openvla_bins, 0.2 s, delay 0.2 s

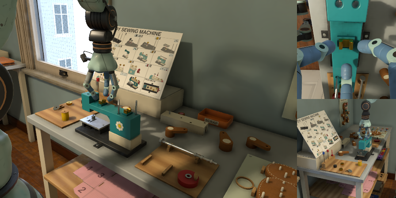R -154 -13 785, -5 92 38, 90 -13 42, 37, tips 0 -26 146, 23 13 147, -23 13 146. Base. Camera 435, 5 -93 -37

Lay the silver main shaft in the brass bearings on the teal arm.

128 128 128 128 128 128 67 128 128 128 128 128 128 128 128 128 128 128 128
